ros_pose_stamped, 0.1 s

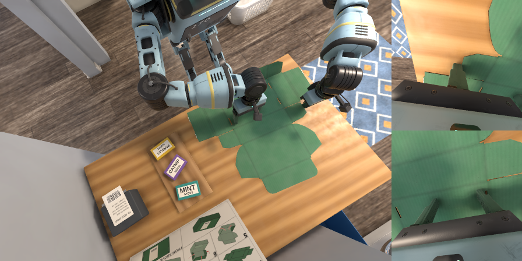R 563 -90 866, 21 -2 -98, -10 -100 0, 90. L 644 147 865, -1 1 -100, -11 -99 -1, 0. Base. Camera 704 -348 1581, -26 6 -96, 49 87 -8
right_pose: {position: {x: 0.5630, y: -0.0895, z: 0.8665}, orientation: {x: 0.993, y: -0.048, z: 0.107, w: 0.006}}
right_gripper: {position: 0.0898}
left_pose: {position: {x: 0.6441, y: 0.1472, z: 0.8646}, orientation: {x: -0.998, y: 0.056, z: 0.004, w: 0.003}}
left_gripper: {position: 0.0000}
base: {forward: 0.0000, left: 0.0000, turn_left: 0.000}

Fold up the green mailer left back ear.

right_pose: {position: {x: 0.5609, y: -0.0899, z: 0.8525}, orientation: {x: 0.994, y: -0.041, z: 0.100, w: 0.013}}
right_gripper: {position: 0.0901}
left_pose: {position: {x: 0.6470, y: 0.1365, z: 0.8856}, orientation: {x: -0.998, y: 0.057, z: 0.003, w: -0.001}}
base: {forward: 0.0001, left: 0.0000, turn_left: 0.000}
